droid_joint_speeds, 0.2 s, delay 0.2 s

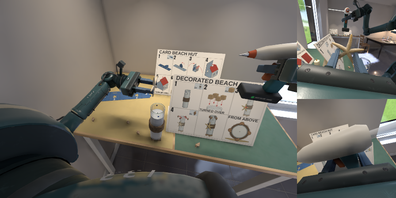R joints 62 43 -40 125 39 -82 -136, 538 -154 393, 87 24 -43, 26 -96 0, 55. L joints 19 38 -6 91 -51 78 -83, 466 196 262, 11 -99 6, -98 -12 -15, 40. Torso joints 473. Base. Camera 104 36 565, 65 32 -69, 44 -90 0

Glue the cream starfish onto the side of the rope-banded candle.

[0.00, 0.00, 0.00, 0.00, 0.00, 0.00, 0.00, 0.52, -0.80, -0.05, 0.36, 0.04, 0.02, -0.17, -0.43, 0.69, 0.000, 0.000, 0.000, 0.00]
